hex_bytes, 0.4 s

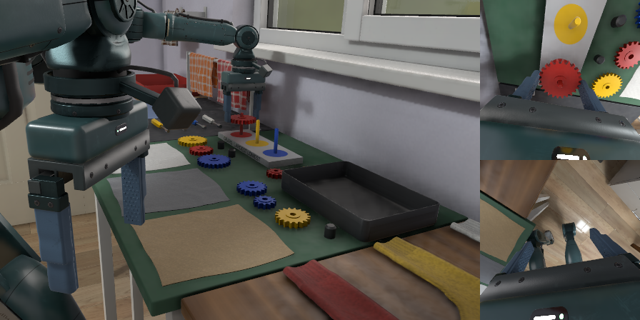R -118 197 346, 0 100 0, -23 0 -97, 110. L 14 258 1140, -1 100 0, -90 -1 -44, 75. Base. Camera 327, 1 32 95, 100 -3 0

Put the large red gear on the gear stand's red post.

8008008008008008000007FD7FE8848008008006A0800800800
